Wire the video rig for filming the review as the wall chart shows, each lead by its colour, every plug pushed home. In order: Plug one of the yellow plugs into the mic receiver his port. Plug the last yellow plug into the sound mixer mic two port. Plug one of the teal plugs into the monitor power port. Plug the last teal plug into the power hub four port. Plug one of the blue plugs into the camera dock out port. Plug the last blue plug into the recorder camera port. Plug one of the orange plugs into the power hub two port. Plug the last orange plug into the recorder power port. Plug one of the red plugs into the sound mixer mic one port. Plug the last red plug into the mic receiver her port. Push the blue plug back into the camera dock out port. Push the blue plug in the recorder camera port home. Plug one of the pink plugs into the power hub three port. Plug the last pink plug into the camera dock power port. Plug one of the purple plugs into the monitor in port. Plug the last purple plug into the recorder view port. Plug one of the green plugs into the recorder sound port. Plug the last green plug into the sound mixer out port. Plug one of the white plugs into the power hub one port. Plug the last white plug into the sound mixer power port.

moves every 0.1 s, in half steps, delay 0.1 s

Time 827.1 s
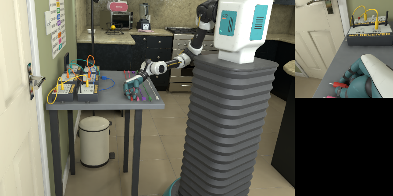C520 R484622579510568427401499486001t517535625i516558626m506543574r490540566l479539560e570578662

Rt499513495i502488495m500500497r500500497
Rt499514495i502487495m500500497l501500497
Ri502487495m500500497r500500497
Rm500500497r500500497l501501497
R499500498m500500497
R499496498m500500497r500500497l500500498
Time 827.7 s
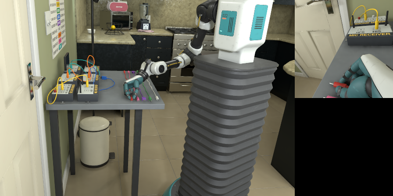C520 R484622579510568427401499486000t517536624i516557625m506543570r490540562l479539556e570578662

R500492497m500500497l500500498
R500486497t500512496i502489496m500500497r500501497l500500498
R500482497t500508498i501493498m500500497l500501498
R502480499t501506498i501494498m500501498
R502484499m500501500r500502500l500501500
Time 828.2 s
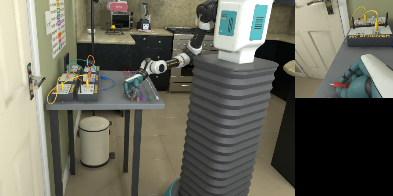C520 R483620579510568428401499486000t516536624i516557625m507544565r490541558l479540552e569577662

hold
R500494497m500500501r500501501
hold
hold
R498474497
